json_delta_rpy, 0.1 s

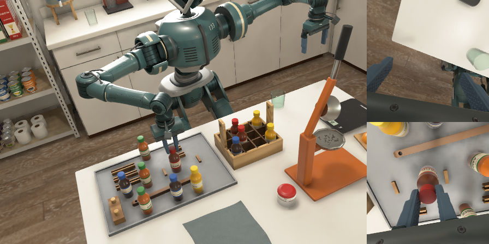R 409 -348 891, 0 0 -100, -16 -99 0, 26. L 345 443 999, 0 0 -100, 0 -100 0, 110. Base. Camera 1293 -668 1720, -73 32 -61, 50 85 -15

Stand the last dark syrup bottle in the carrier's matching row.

{"right": {"position": {"x": 12.6, "y": 15.7, "z": 8.9}, "grip": 0.00}}
